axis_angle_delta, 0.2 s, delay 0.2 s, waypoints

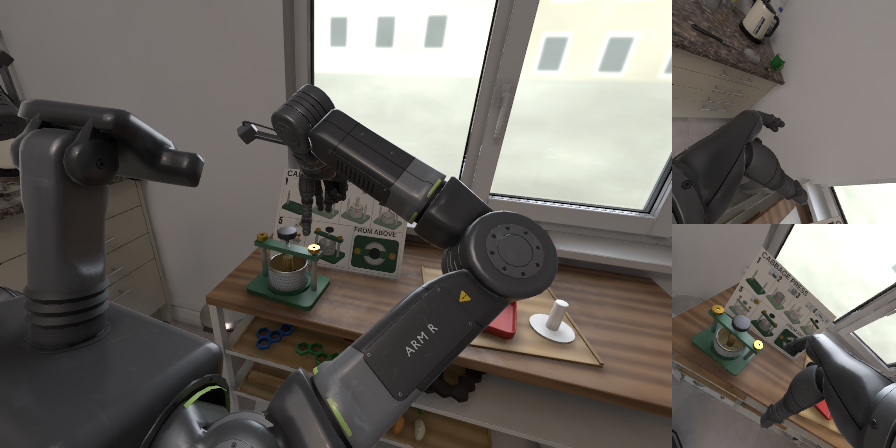R 476 -104 292, 0 0 -100, 99 14 0, 96, tips 15 -12 123, 23 106 124, 6 106 125, -10 40 66, -21 39 59. L 460 436 414, 94 -25 -22, -18 -94 30, 96, tips 15 12 123, 23 -106 124, 6 -106 125, -10 -40 66, -22 -39 60. Base. Camera -25 -341 539, 84 33 -43, 38 -93 3

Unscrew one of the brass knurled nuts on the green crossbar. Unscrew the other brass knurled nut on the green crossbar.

right position: 0.6 0.2 -0.4; rotation: -0.03 0.03 -1.00 2.8; gripper: 6.9; thumb: 0.0 1.8 0.1; index: 0.1 -2.0 0.1; middle: 0.0 -1.8 0.0; ring: 0.0 0.0 0.0; little: 0.1 -0.1 0.0
left position: 0.8 -1.9 -2.0; rotation: 0.61 -0.36 -0.71 12.7; gripper: 6.9; thumb: 0.0 -1.8 0.1; index: 0.1 2.0 0.1; middle: 0.0 1.8 0.0; ring: 0.0 0.0 0.0; little: 0.0 0.0 0.0
base: 0.0 0.0 0.0
